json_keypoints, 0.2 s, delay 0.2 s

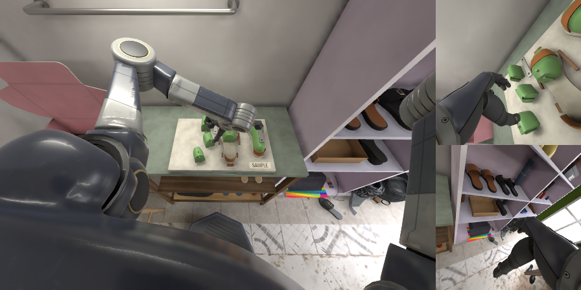R 283 -442 327, 9 4 -100, 92 -38 7, 96, tips 15 -12 123, 21 106 124, 4 106 125, -13 107 122, -28 104 102. L 440 198 147, -24 35 -91, -84 -55 1, 67, tips 15 -6 124, 23 -88 126, 7 -89 125, -10 -40 67, -21 -39 60. Base. Head 23 57. Camera 98 27 649, 49 21 -84, 40 -92 0
{"right": {"points": [271.8, -447.3, 446.9, 229.3, -420.1, 323.5, 336.2, -464.5, 331.4], "thumb": [14.9, -12.0, 123.1], "index": [21.1, 105.6, 124.2], "middle": [3.9, 106.3, 125.3], "ring": [-12.5, 106.7, 121.6], "little": [-28.1, 104.4, 102.2]}, "left": {"points": [468.2, 156.8, 255.4, 402.9, 174.5, 147.1, 476.1, 222.4, 146.1], "thumb": [15.4, -5.9, 124.3], "index": [23.4, -88.1, 125.5], "middle": [6.6, -88.5, 125.5], "ring": [-9.7, -40.1, 66.6], "little": [-20.9, -38.6, 59.7]}, "base": [0.0, 0.0, 0.000], "head": [0.407, 1.003]}

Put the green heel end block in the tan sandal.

{"right": {"points": [271.7, -447.4, 446.7, 229.3, -420.2, 323.3, 336.1, -464.6, 331.3]}, "left": {"points": [460.3, 195.7, 251.5, 398.5, 175.3, 141.5, 435.4, 255.0, 141.0], "thumb": [15.5, -5.7, 124.3], "index": [23.4, -87.5, 125.5], "middle": [6.6, -88.7, 125.5], "ring": [-9.9, -40.2, 66.4], "little": [-20.6, -38.6, 59.6]}, "base": [-0.2, 0.1, 0.000], "head": [0.406, 1.002]}
